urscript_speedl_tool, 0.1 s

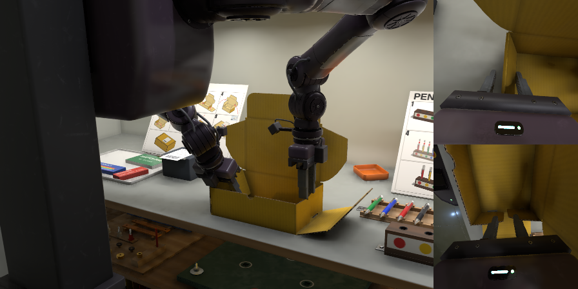R 198 383 1017, 0 100 1, 55 -1 83, 33. L 15 424 1147, 33 82 47, 82 0 -57, 43. Base. Camera 1264, -1 25 97, 100 5 0

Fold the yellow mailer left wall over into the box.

speedl(in_tool([0.000, 0.000, 0.000, 0.00, 0.00, 0.00]), a=5) # right
rq_move(176) # right
speedl(in_tool([0.000, 0.000, 0.000, 0.00, 0.00, 0.00]), a=5) # left
rq_move(249) # left
set_base([0.000, 0.000, 0.00])
